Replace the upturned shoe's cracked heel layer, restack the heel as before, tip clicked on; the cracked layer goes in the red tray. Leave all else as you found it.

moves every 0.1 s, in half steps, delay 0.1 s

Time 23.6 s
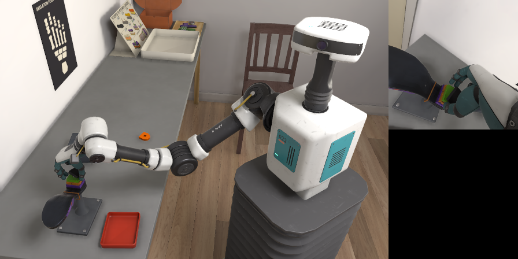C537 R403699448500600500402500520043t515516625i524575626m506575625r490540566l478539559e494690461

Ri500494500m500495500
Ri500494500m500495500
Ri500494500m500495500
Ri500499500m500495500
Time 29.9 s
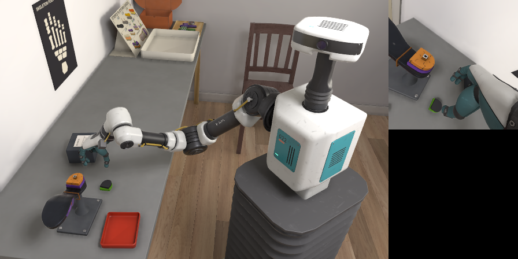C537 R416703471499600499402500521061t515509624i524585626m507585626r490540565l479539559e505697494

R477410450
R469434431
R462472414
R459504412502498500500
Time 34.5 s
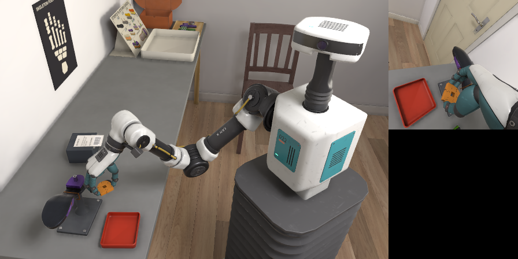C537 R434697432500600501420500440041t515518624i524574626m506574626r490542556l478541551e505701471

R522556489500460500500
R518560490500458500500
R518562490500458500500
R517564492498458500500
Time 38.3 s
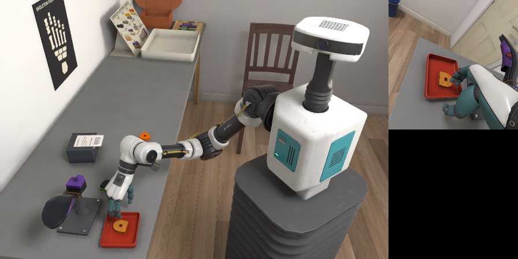C537 R443730441500600500448500414053t515513624i524581625m506581625r490540564l479539559e520706498

R504502550500540500500
R504502550500540500500
R504502548500540500500
R504502548500540500500
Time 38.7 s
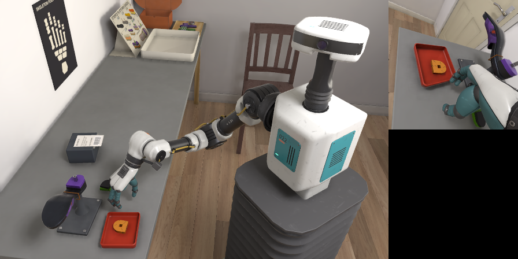C537 R444731452500600500426500432053t515513624i524581625m506581625r490540566l479539559e525703510

R504502550500540502500
R504502550502540500500
R504502550502540500500
R502502549500540500500
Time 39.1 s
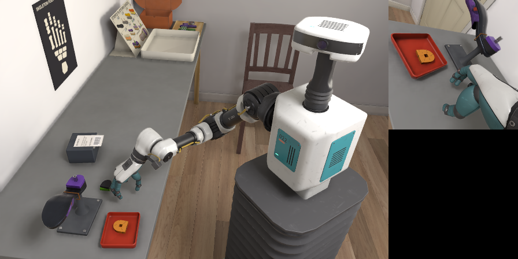C537 R444732462500600500411500455053t515513624i524581625m506581625r490540566l479539559e529699520

R502502549500540500500
R502502551500542500500
R504502550500542500500
R504502548500540500500
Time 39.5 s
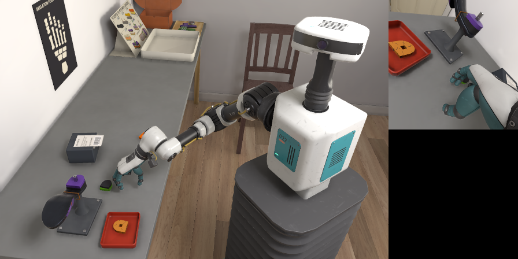C537 R444733473500600500402500482053t515513624i524581625m506581625r490540566l479539559e531693527

R502502549502540500500
R502502549502540500500
R502502551502540500500
R504502550500540500500
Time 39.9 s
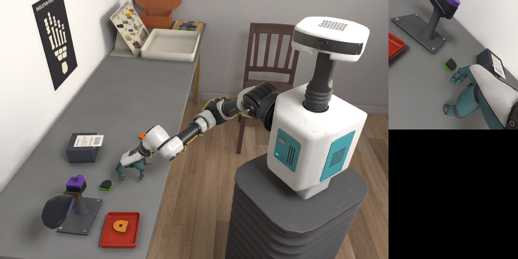C537 R445734483500600500401500510053t515513624i524581625m506581625r490540566l479539559e532688532

R504502548500540500500
R502502549500540500500
R502502549500540500500
R502500551502540500500
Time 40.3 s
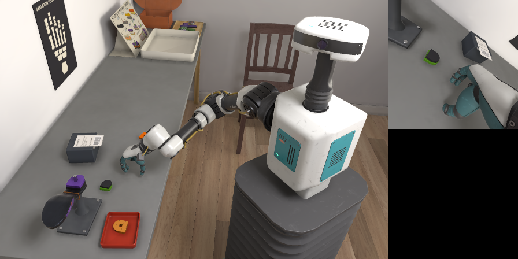C537 R445735493500600500407500537053t515513624i524581625m506581625r490540566l479539559e531682536

R504500548502540500500
R502500549500540500500
R502500549500542500500
R502498551500540500500
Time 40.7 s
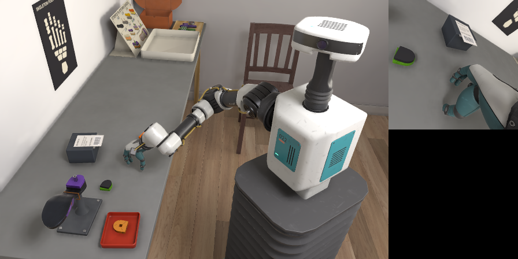C537 R445735503500600500421500562053t515513624i524581625m506581625r490540566l479539559e529678538

R504498550502540500500
R504496550502540500500
R504498548500542498500
R502496549500540500500
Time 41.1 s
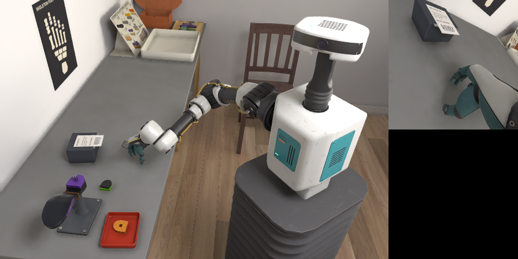C537 R446735514500600500442500581053t515513624i524581625m506581625r490540566l479539559e527673540

R502494549500540500500
R504494550500540500500
R504494550502540500500
R504494550502540500500
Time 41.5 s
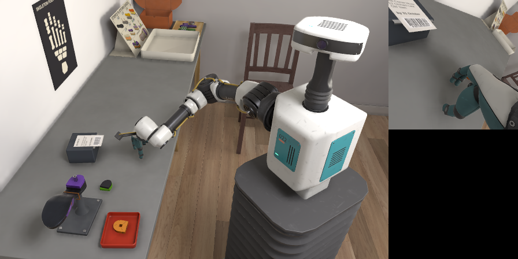C537 R446735524500600500467500594053t515513624i524581625m506581625r490540566l479539559e523667541

R504494550500540498500
R504490548500538500500
R502492530500524500500
hold
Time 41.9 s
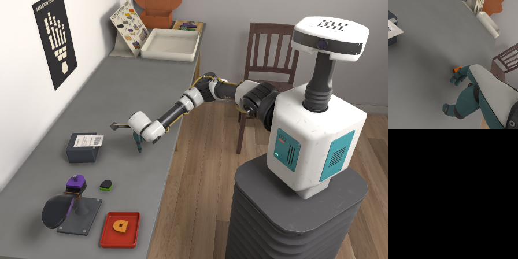C537 R446735534500600500493500600053t515513624i524581625m506581625r490540566l479539559e521665541

hold
hold
R504494518500516500500
R504492538500532500500
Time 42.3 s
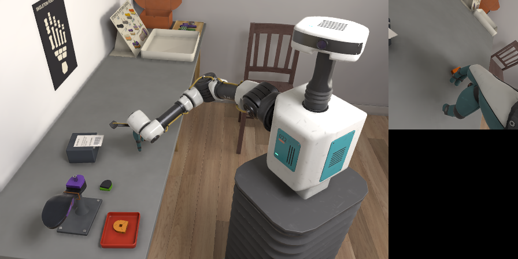C537 R446734534500600500495500600053t515513624i524581625m506581625r490540566l479539559e521665540

R504492550500540500500
R505492552500540500500
R504492550502540500500
R504492550502540500500
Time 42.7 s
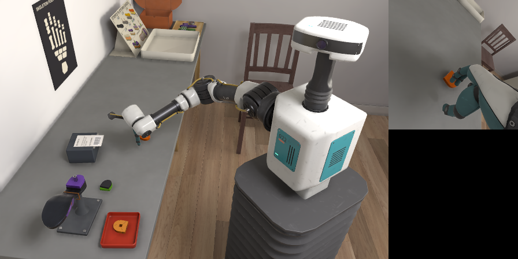C537 R446734545500600499522501598053t515513624i524581625m506581625r490540566l479539559e519667539

R504492548500540500500
R504490546500538500500
R504492538500530500500
R505494525502522500500
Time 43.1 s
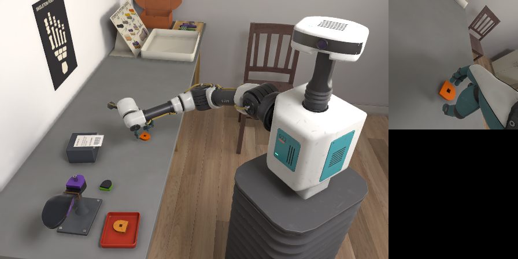C537 R447733554500600499548501588053t515513624i524581625m506581625r490540566l479539559e516673534

R505494513502512500500
R505496503
hold
hold
R506510499t500496500i500504500m500504500
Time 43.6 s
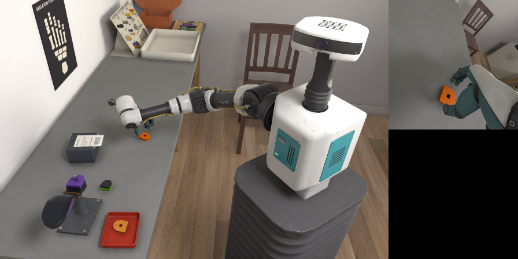C537 R447733557500600500554500584053t515513624i524581625m506581625r490540566l479539559e515675532

R506524499500502502500
R507532496
R505526497
R505514497
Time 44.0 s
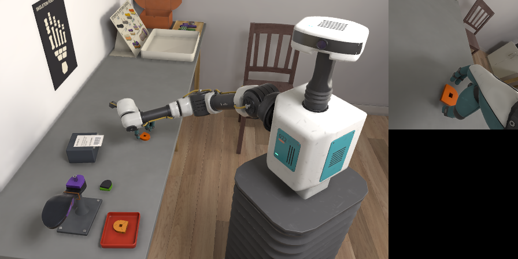C537 R447737557500600500555500584060t515509624i524584625m506584625r490540566l479539559e515678530

hold
hold
hold
Rt500506500i500495500m500495500
hold
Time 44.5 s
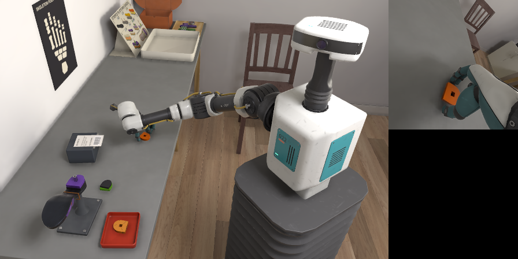C537 R448739557500600500555500584060t515509624i524584625m506584625r490540566l479539559e515680529

Rt500506500i500495500m500495500
Rt500504500i500495500m500495500
Rt500504500i500495500m500495500
Rt500504500i500495500m500495500
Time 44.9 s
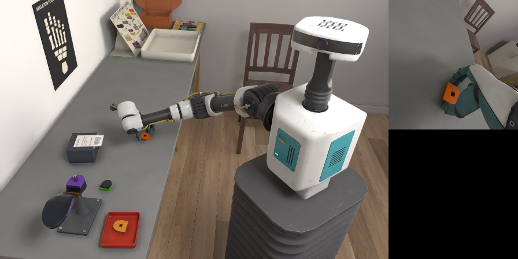C537 R448739557500600500555500584048t515515624i524578626m506578625r490540566l479539559e515680529

Rt500504500i500495500m500496500
Rt500499500i500499500m500501500
Rt501505499i500498499m500499499
Rt501511498i499496499m500496499r500500497l501501498
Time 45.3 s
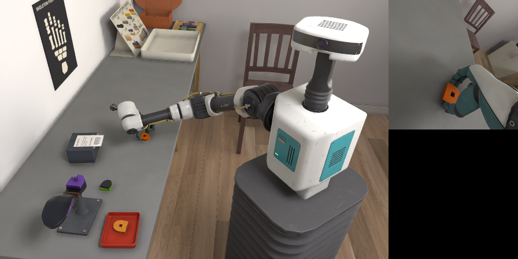C537 R448739557500600500555500584043t515516625i524574626m506575625r490540566l479539559e515680529

Rt501514498i499494499m500494499
Rt501512498r500500497l501500497
R504494499t501512498i499492499m500493499r500500497l500500497
R504486499
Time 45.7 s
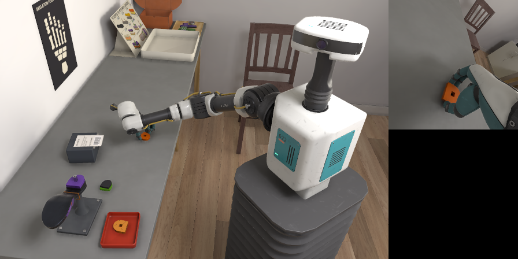C537 R448739557500600500555500584041t515519624i524574625m506575625r490540563l479539557e515680529

R502472498r500500497l500500498
R498452492500496500500r500500497l500501498
R494440481500486500500
R486432464500474500500t500513498i500494499r499501498l500501498
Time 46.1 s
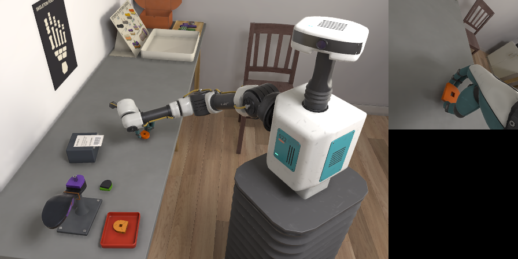C537 R447735556500600500554500584041t515518624i524574625m507574625r491540559l479540554e515676531

R479438447500464500500
R476452442500460500500
R476462442500458498500t501513498r500501499l500501499
R476466442500456498500
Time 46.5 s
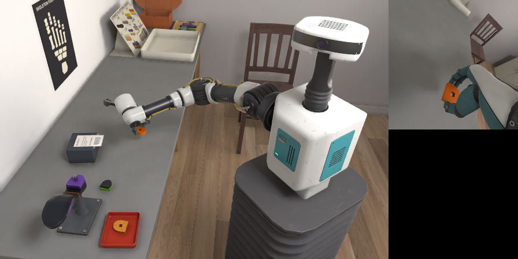C537 R443724548499600500534500594041t515518624i524574625m507574625r490541557l478541552e515667536

R474466442500458500500
R474466442500458502500r500501499l500500499
R474466442500458500500
R474466442500458500500
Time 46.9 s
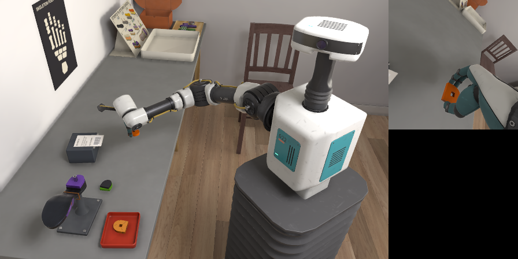C537 R438718536500600500505500600041t515518624i524574625m507574625r490542557l478542551e515669535

R474468442498460500500
R474466442500460500500
R474464442500458500500
R476466442500458500500
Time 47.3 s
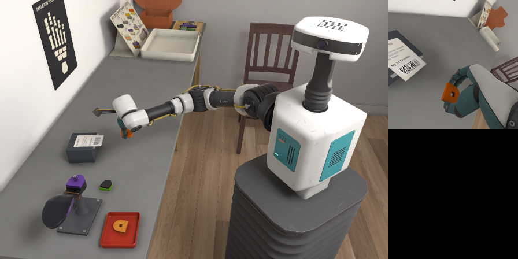C537 R432711525500600500477500597041t515518624i524574625m507574625r490542556l478541551e513674531

R474466442500458502500
R474468442500458502500
R474468442500458500500
R474466442500458500500
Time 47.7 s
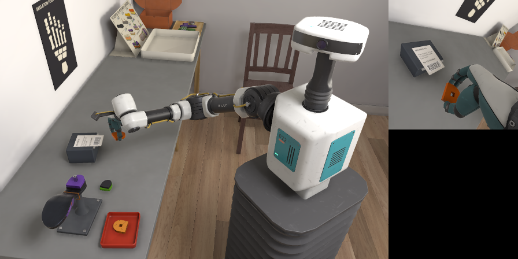C537 R427705514500600500450500586041t515518624i524574625m507574625r490542556l478541551e511680525

R473466440498458500500
R474466442500458500500
R474466442500458500500
R474466442500458502500
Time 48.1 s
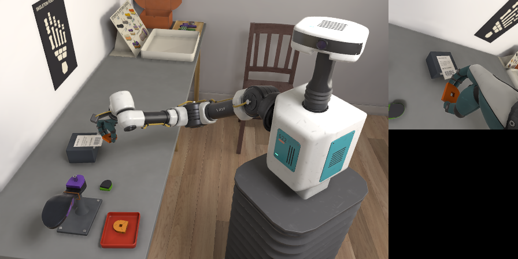C537 R421699502500600500427500568041t515518624i524574625m507574625r490542556l478541551e506685516

R473466440500458502500
R474468434500458500500t502513498m499493498r500501500
R471470422500460500500
R469472408500462500500
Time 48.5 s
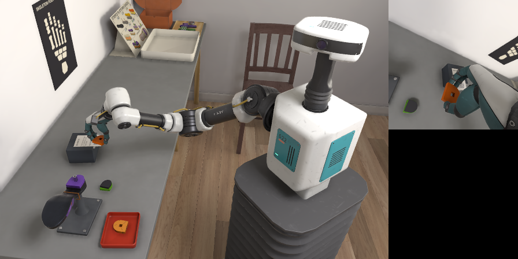C537 R415693490500600500410500544041t515518624i524574625m506574625r490542556l478541551e501687506

R468480394500466500500
R468490386500474500500
R474500385500486502500
R476508384498494502500
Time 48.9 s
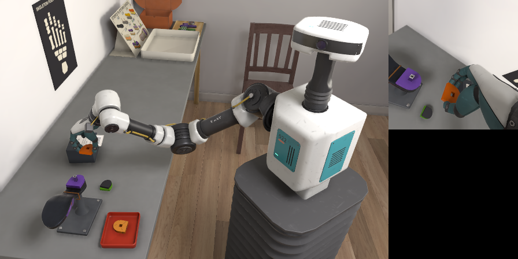C537 R409690470501600500402501522041t515518624i524574625m506574625r490543556l478541551e494689483

R483510397
R486508421
R492502451
R497500478
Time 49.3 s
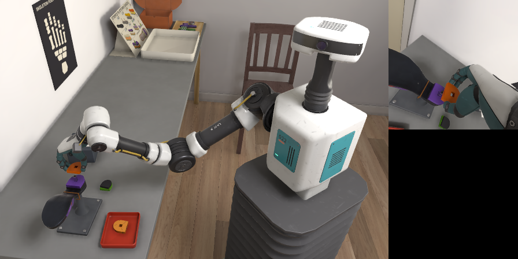C537 R404692450500600500402500519041t515518624i524574625m506574625r490543556l478541551e493688462

hold
hold
hold
R504504499504502499500
